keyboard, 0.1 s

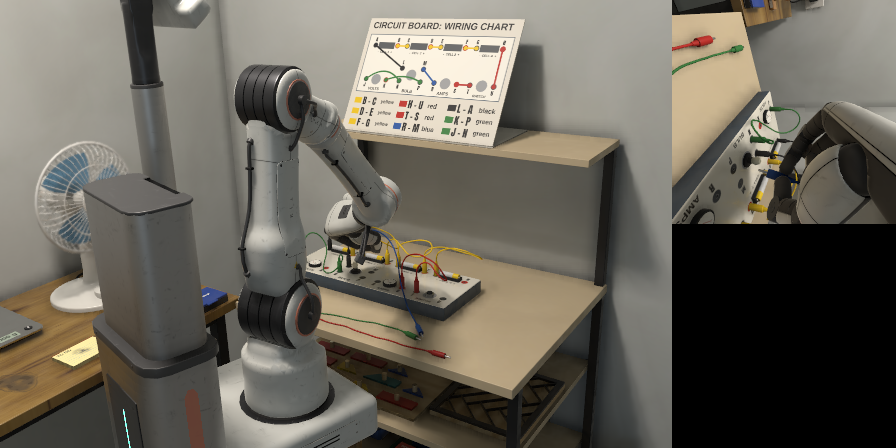R 37 651 1639, 37 69 62, -83 -5 55, 0, tips 25 53 154, 26 78 156, 10 64 89, -14 61 80, -31 59 73. Camera 1519, -2 34 94, 100 5 0

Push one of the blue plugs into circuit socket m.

> d5 f8 w10 e4
